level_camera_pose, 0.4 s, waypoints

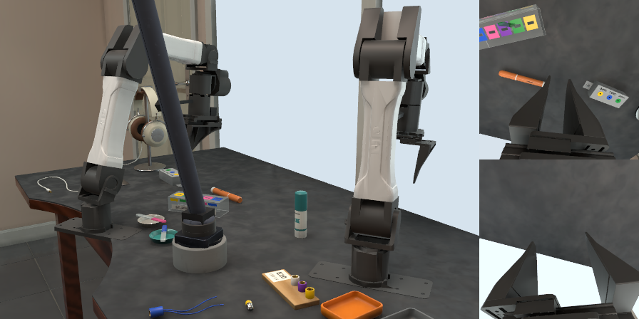R 318 281 1030, -6 100 -2, -89 -5 45, 75. L -149 277 1299, -7 99 -10, -67 3 74, 26. Camera 1204, 0 23 97, 100 2 0
R580570507494600498411495545075 L463569575493599490433503574026

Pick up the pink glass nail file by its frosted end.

L461567557488599489468507594026
